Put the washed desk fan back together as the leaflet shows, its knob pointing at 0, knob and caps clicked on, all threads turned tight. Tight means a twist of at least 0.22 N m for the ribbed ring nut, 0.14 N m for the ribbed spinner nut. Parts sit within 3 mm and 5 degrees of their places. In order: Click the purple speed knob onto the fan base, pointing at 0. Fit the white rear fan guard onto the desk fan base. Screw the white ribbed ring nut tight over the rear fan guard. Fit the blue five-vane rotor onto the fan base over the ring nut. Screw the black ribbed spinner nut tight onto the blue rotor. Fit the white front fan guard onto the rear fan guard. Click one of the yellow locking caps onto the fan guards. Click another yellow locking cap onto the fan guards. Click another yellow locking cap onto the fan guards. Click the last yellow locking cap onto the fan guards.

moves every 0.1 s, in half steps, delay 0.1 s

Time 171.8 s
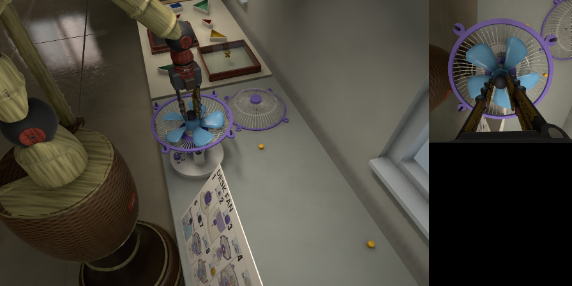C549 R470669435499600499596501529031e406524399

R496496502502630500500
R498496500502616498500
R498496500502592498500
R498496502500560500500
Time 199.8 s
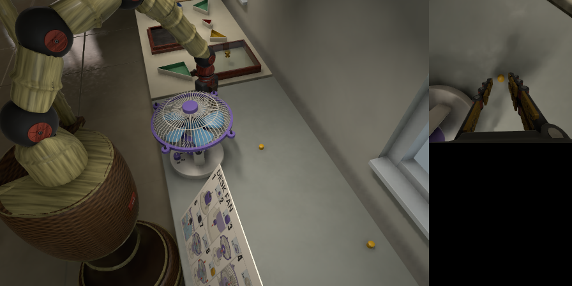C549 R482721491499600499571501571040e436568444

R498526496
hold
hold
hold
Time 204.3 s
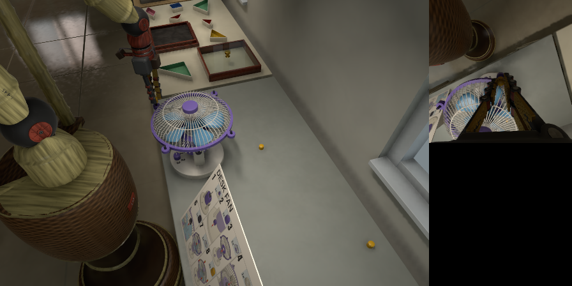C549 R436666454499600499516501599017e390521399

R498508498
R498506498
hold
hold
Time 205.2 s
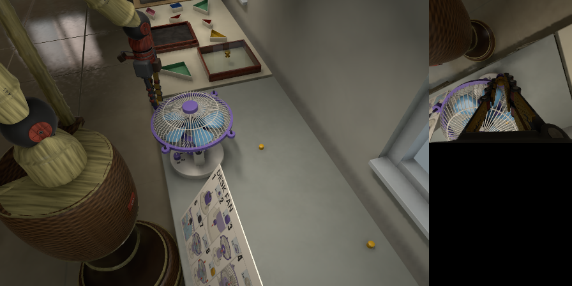C549 R436670454499600499516502599017e392522401

R500516498
hold
hold
R500504498
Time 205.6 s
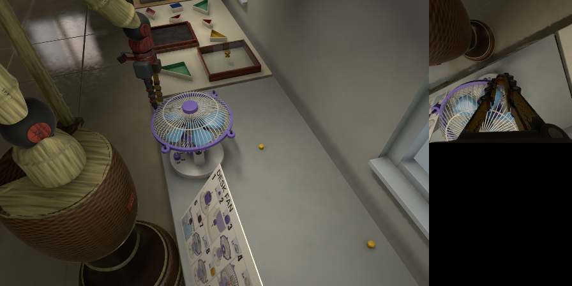C549 R436670454499600499516501599017e392523402

R500494498
R500492498
hold
hold
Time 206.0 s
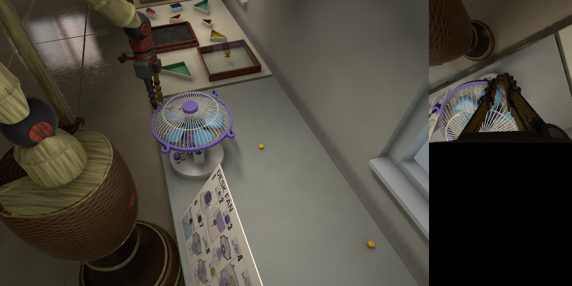C549 R436670454499600498516502599017e392523401

R500492498502500498513
Re505494510
R500492498500500500500
hold
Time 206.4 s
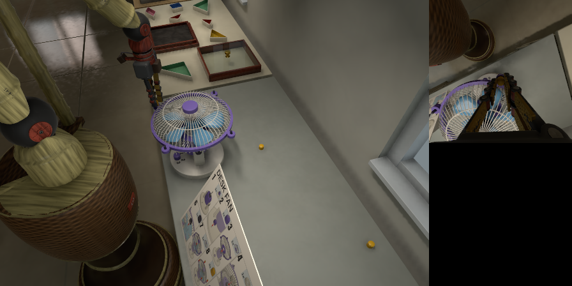C549 R436669454499600499516501599020e392522401

hold
hold
R496486498
R498468498
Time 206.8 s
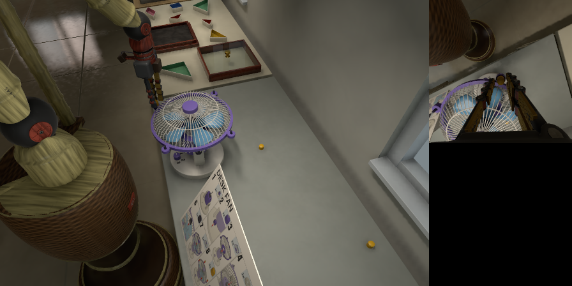C549 R436669454499600499516501599030e392522401

R508442497500498500500
R524422496500494500500
R554420495500490500500
R590436492500484500500
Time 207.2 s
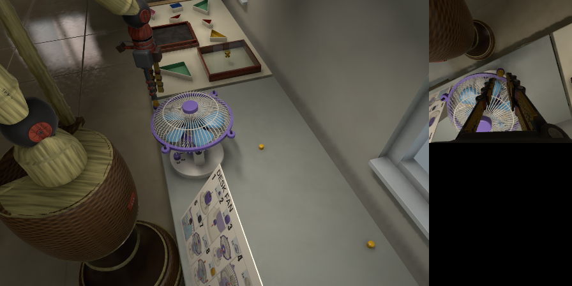C549 R439657454499600499514501599030e388519396

R617460489500480500510
R631476488500478500500
R633486487498478498500
R631492486498478498500
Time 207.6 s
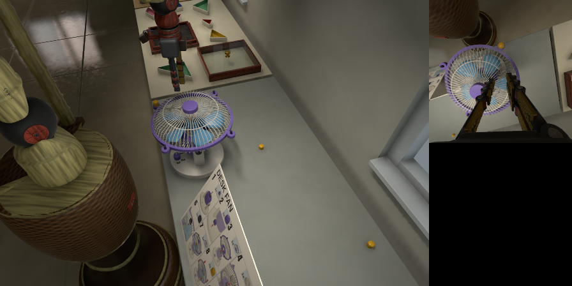C549 R459650453498600500502500600030e395519398

R631500486500478498500
R631510486500478498500
R631518486500476496500
R631526488500476496500
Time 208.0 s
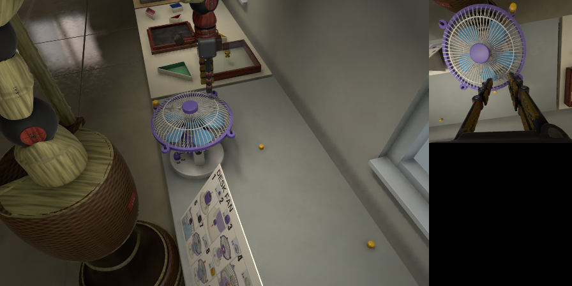C549 R489651450498600500485500599040e412525404

R625536486500478496500
R619550487500480496500
R603572488500482496500
R584596492502486498500
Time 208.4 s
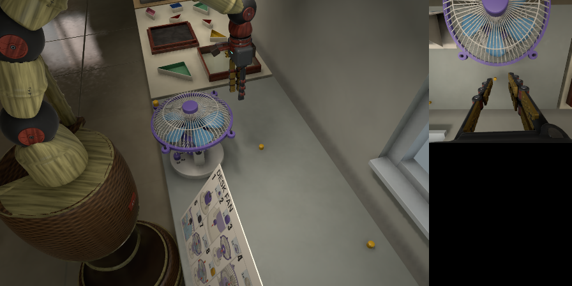C549 R512658448498600499472500596040e431535408

R566614492502488498500
R558620493502490496500
R554622493500490496500
R552622495500490496500
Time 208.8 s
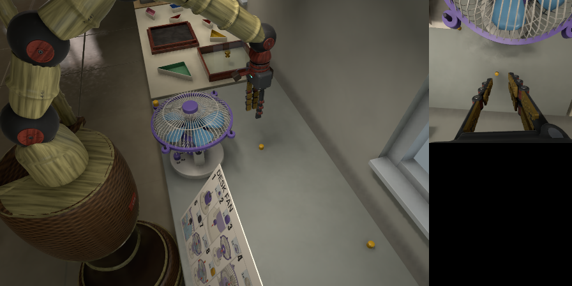C549 R529682446498600500463500593040e448550412

R542624496500492498500
R526622496
R510606497502498498500
R500578498
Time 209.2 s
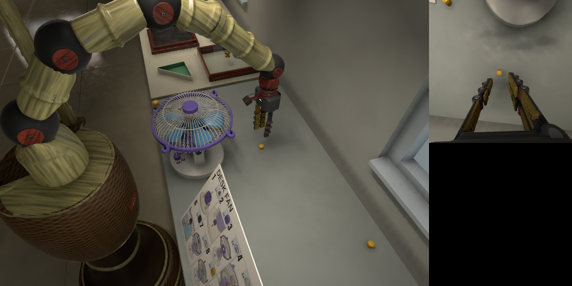C549 R536707446498600499458500591040e460568416

R498546498
R496520496
R498502498
hold
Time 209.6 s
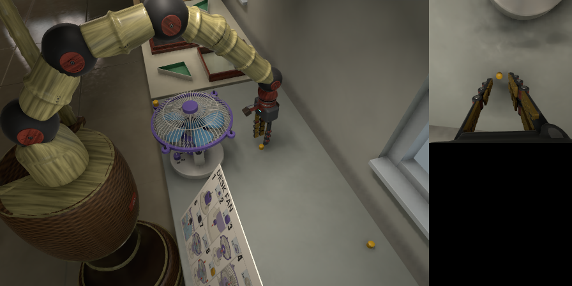C549 R536716446499600500458500591040e464575417

hold
R498518496
R499538492500500498467
R499552490
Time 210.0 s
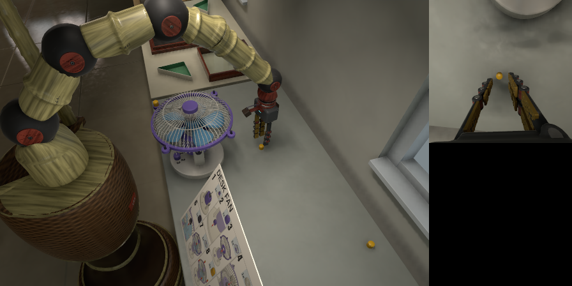C549 R536718445499600500458500591040e464576417

R501544494
R498526498
R496508498
hold
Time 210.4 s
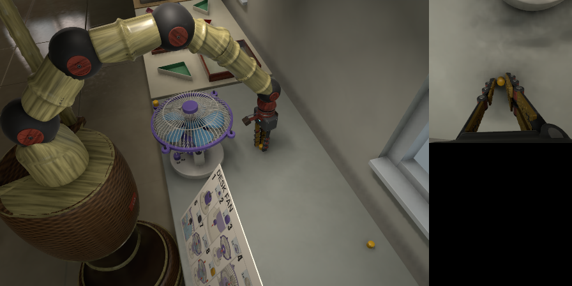C549 R537726445499600499458500591022e466583417

hold
hold
hold
R498478498
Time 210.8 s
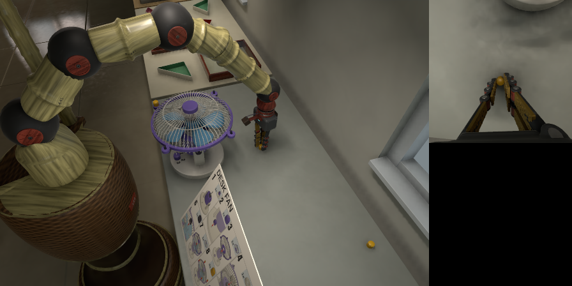C549 R537726444500600499458500591017e466582417

R498454498
R498416500
R496392498
R490374503500498502500
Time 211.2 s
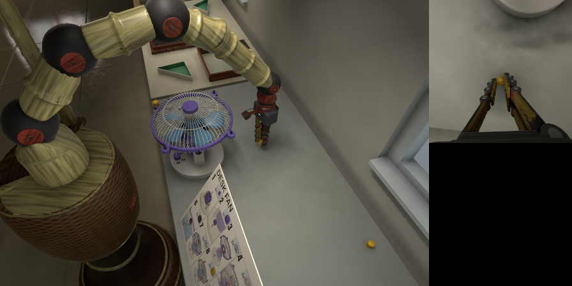C549 R536719444500600500458500591017e464577416

R479372508500496502500
R462374520500494502500
R444380527498492502500
R435384532498490502500
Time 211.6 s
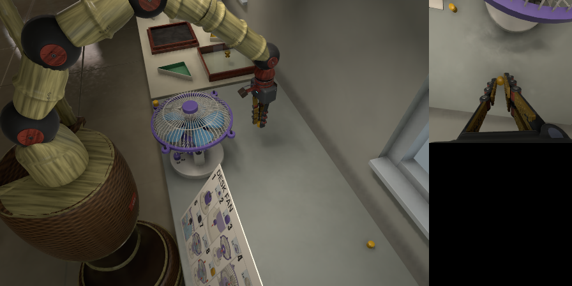C549 R532691447500600500456500590017e455560414

R431386533498490502500
R431386533500490502500
R427392535500490502500
R416406542500488502500
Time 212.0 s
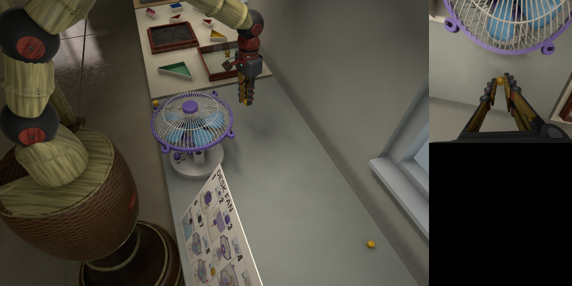C549 R518669454500600500449501586017e440544414

R402426547500486502500
R396448552500484502500
R398464550500484502500
R417480540500488502500
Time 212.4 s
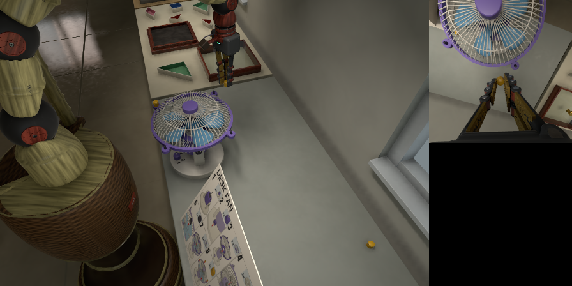C549 R500656464501600500441501581017e425534413

R442488528500492502500
R469494513
R488496503500498502500
hold
